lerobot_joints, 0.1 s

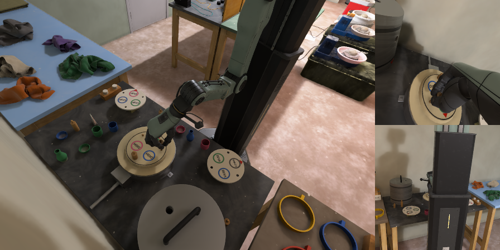R joints -14 -8 125 -16 -84 24, 498 63 146, 0 0 -100, 97 -23 0, 6, tips 20 42 148, 30 58 148, 7 76 150, -13 51 68. Torso joints 668. Base. Camera 702 452 816, -41 -48 -78, -82 57 8
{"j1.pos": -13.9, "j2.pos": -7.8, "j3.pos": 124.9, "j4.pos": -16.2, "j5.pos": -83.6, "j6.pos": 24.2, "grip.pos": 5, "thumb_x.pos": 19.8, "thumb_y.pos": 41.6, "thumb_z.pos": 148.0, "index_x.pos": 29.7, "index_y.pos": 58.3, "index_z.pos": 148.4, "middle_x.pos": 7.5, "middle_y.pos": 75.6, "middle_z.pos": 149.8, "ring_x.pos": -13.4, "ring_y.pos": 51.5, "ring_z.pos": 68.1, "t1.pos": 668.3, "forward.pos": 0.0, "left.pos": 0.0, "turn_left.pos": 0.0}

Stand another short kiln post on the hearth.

{"j1.pos": -14.1, "j2.pos": -8.3, "j3.pos": 124.4, "j4.pos": -16.3, "j5.pos": -82.7, "j6.pos": 24.6, "grip.pos": 0, "thumb_x.pos": 18.5, "thumb_y.pos": 48.6, "thumb_z.pos": 146.0, "index_x.pos": 29.2, "index_y.pos": 58.1, "index_z.pos": 148.7, "middle_x.pos": 7.3, "middle_y.pos": 69.0, "middle_z.pos": 147.1, "ring_x.pos": -13.4, "ring_y.pos": 51.6, "ring_z.pos": 68.1, "t1.pos": 668.2, "forward.pos": 0.0, "left.pos": 0.0, "turn_left.pos": 0.0}
